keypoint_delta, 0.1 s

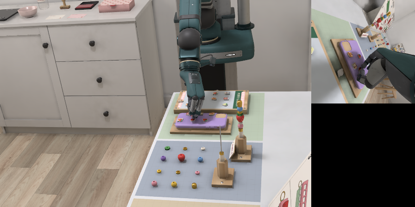R 28 700 1230, -24 97 -4, 15 0 -99, 0, tips 18 36 106, 19 56 108, 6 43 74. Camera 733, -6 46 88, 99 12 0

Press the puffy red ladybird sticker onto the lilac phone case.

R500508500499499504501499495t500500499i500498499m500500500
